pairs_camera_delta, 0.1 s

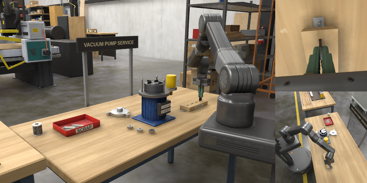R 423 26 1684, 0 97 25, 70 18 -69, 4. Base. Camera 514, 0 -97 -25

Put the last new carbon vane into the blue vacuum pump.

position x=-1 y=-12 z=-2 rotation rx=+0.1 ry=+0.0 rz=+0.0 grip=-4 | base forward=+0 left=+0 turn_left=+0.0
